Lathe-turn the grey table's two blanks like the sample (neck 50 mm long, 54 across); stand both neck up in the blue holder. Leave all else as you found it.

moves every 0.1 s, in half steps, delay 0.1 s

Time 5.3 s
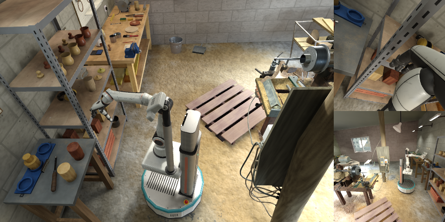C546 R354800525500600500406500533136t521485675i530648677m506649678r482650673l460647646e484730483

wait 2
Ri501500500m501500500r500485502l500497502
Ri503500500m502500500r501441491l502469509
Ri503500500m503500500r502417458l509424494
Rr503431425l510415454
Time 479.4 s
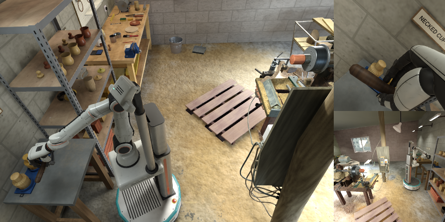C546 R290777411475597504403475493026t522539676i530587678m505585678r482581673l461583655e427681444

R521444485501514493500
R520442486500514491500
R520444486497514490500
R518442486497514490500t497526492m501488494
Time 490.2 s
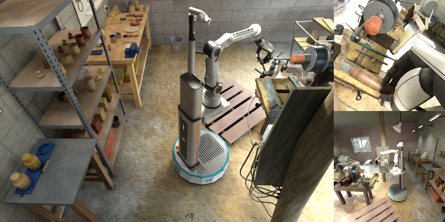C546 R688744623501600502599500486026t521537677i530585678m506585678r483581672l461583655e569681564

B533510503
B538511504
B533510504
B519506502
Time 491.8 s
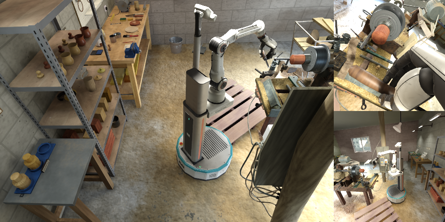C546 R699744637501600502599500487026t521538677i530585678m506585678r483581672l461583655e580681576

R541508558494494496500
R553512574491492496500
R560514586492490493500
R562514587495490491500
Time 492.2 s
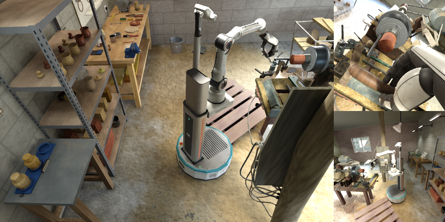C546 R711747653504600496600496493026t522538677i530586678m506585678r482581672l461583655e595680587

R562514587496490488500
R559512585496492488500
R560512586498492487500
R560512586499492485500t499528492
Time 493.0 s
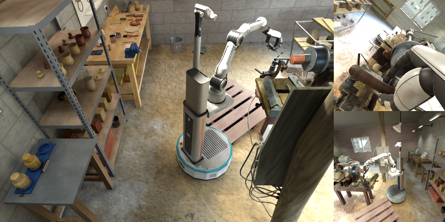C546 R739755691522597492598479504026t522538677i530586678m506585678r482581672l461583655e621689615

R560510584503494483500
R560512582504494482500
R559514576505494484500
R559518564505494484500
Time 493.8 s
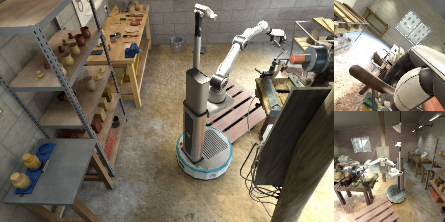C546 R765767718538593496592463509026t522538677i530586678m506585678r482581672l461583655e640712636

R547544487
R540536486
R526522489
R510508493499500498500
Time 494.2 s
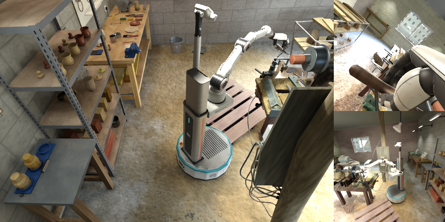C546 R774776716538592496592462510026t522538677i530586678m506585678r482581672l461583655e645718637

hold
R498494496t498528492r500497499
hold
hold
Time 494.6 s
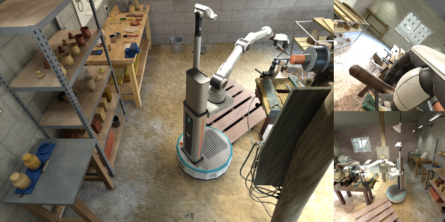C546 R774776716539592496592462510026t522538677i530586678m506585678r482581672l461583655e645718637

R498496496
R497494495
hold
hold
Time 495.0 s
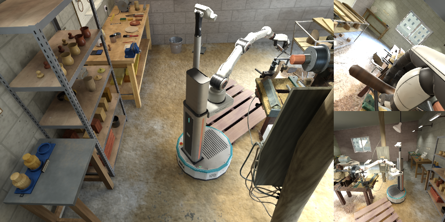C546 R774775715539592496592462510026t522538677i530586678m506585678r482581672l461583655e645718637

hold
hold
R497502495
R497508495
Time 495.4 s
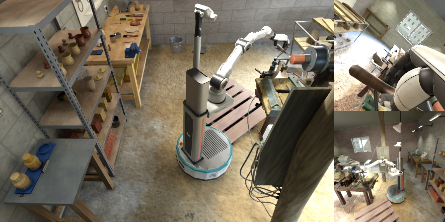C546 R774776715539592496592462510026t521538677i530586678m506585678r482581672l461583655e645718637

R497510495498498501500
R497510495
R497510495497498499500
R498508496
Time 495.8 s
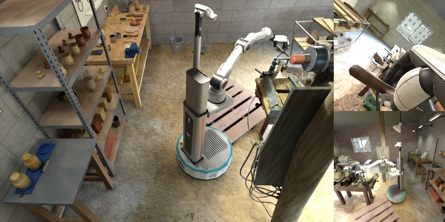C546 R774778715539592496592462511026t522538677i530586678m506585678r482581672l461583655e645718637

R498504496
hold
Rt497528492r501497499
hold
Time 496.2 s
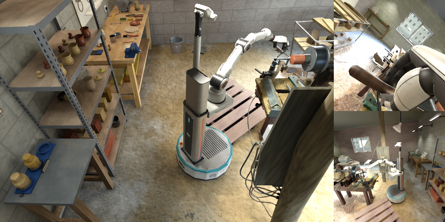C546 R774780715539592495592462512026t521538677i530586678m506585678r482581672l461583655e645718637

hold
hold
R496496493500498500500
R493496490500496500500
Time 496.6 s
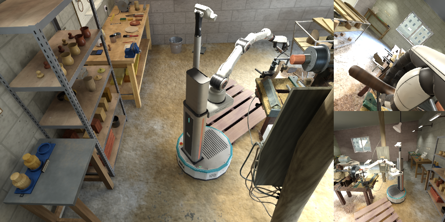C546 R773780715539592495592462513026t521538677i530586678m506585678r482581672l461583655e645717636

hold
hold
hold
hold
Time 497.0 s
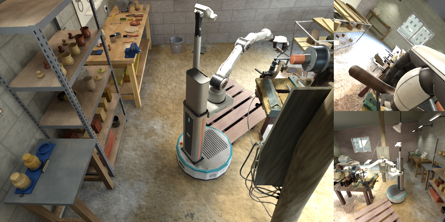C546 R773780714539592496591462514026t521538677i530586678m506585678r482581672l461583655e644716635

hold
hold
hold
hold
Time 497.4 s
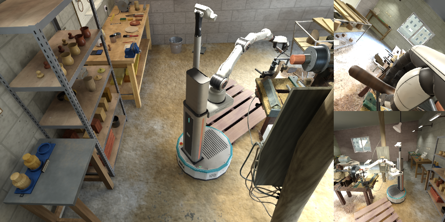C546 R773780714539592496591462514026t521538677i530586678m506585678r482581672l461583655e644716635

hold
R500494491
R498494487
R498494487
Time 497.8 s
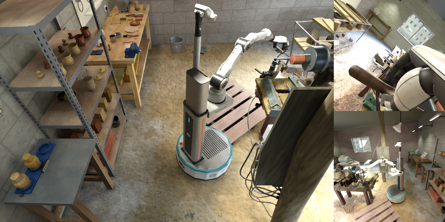C546 R773779714539592496591462514026t521538677i530586678m506585678r483581672l461583655e644715635

hold
hold
hold
hold
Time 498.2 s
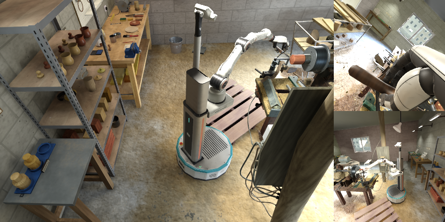C546 R773779714539592496591462514026t521538677i530586678m506585678r483581672l461583655e644715635

hold
hold
hold
hold
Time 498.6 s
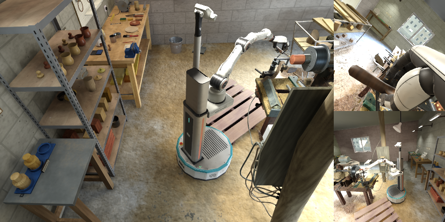C546 R773779714539592496591462514026t521538677i530586678m506585678r483581672l461583655e644715635

R501496488500502500500
hold
R500498487
hold
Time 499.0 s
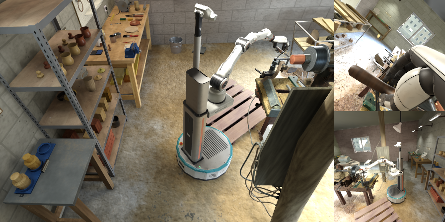C546 R773779713539592496591462514026t521538677i530586678m506585678r483581672l461583655e644715635

hold
hold
hold
hold
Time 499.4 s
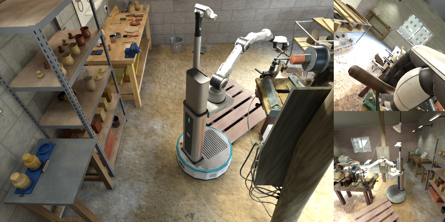C546 R773779713539592496591462514026t521538677i530586678m506585678r483581672l461583655e644714635

hold
hold
hold
R503496487
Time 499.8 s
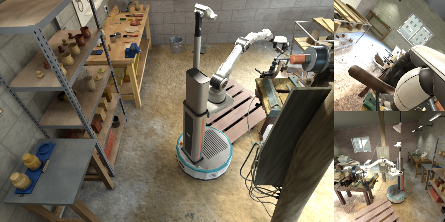C546 R773779713539592496591462514026t521538677i530586678m506585678r483581672l461583655e644714635

R502496486
hold
hold
hold
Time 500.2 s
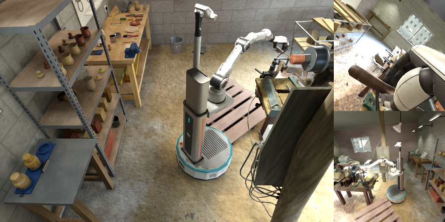C546 R773779713539592496591462514026t521538677i530586678m506585678r483581672l461583655e644714635

hold
hold
hold
hold
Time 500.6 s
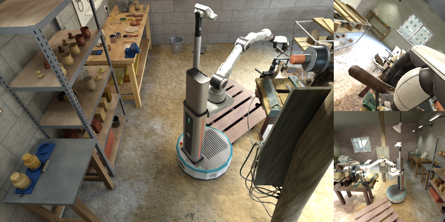C546 R773779713539592496591462514026t522538677i530586678m506585678r483581672l461583655e644714634

hold
R502496486498502501500
hold
R502498486
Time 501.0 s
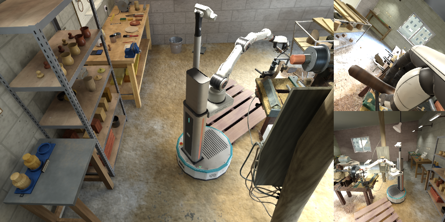C546 R773779713539592496591462514026t522538677i530586678m506585678r483581672l461583655e644715635

hold
hold
hold
hold
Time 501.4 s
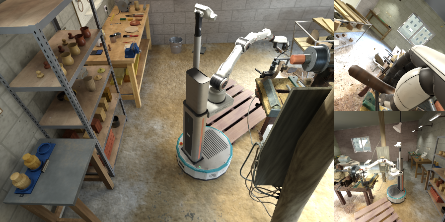C546 R773779713539592496591462514026t522538677i530586678m506585678r483581672l461583655e644715635

hold
hold
hold
Rt496529491r500498499
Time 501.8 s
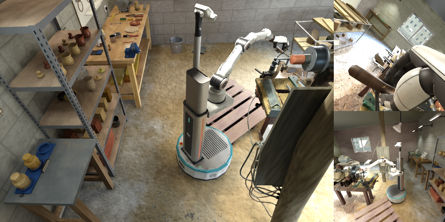C546 R773779713539592496591462514026t522538677i530586678m506585678r483581672l461583655e644715635

hold
hold
hold
hold
